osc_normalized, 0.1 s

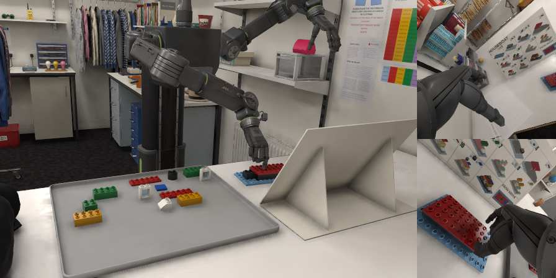R 538 -3 57, 0 0 -100, 97 -24 0, 34, tips 15 11 101, 14 73 104, 4 41 84, -8 34 56, -18 33 50. L 499 300 424, 0 0 -100, -100 0 0, 81, tips 13 10 103, 18 -89 104, 3 -89 105, -11 -90 102, -24 -88 86. Base. Camera 1326 -808 471, -76 58 -29, 59 81 5

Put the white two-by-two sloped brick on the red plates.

[0.000, 0.000, 0.000, 0.000, 0.000, 0.000, -1.00, 0.002, -0.008, -0.004, 0.000, -0.015, 0.001, -0.001, 0.049, -0.001, 0.000, 0.000, 0.000, 0.000, 0.000, 0.000, 0.000, 0.000, 0.000, 0.000, 0.000, 0.000, -1.00, 0.000, 0.000, 0.000, 0.000, 0.000, 0.000, 0.000, 0.000, 0.000, 0.000, 0.000, 0.000, 0.000, 0.000, 0.000, 0.000, 0.000, 0.000]
